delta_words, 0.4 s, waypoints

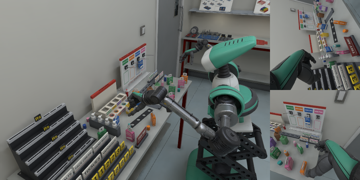R 415 681 1600, -27 86 -43, -83 1 55, 84, tips 15 -3 125, 21 97 126, 4 96 125, -12 96 122, -27 94 107. L -43 601 815, -70 72 -4, 4 -1 -100, 24, tips 15 -20 124, 15 -74 126, 6 -43 74, -10 -40 66, -22 -39 59. Base. Camera 1675, -2 51 86, 100 3 0

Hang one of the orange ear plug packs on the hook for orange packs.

R right 13 down 45 near 22 tipnear 1 ccw 6 open 1t500500500i500501500m500500500r500500500l499503498 L right 0 tipaway 0 open 1t500500500i500500499m500499500r500500499l500500500 B500500500
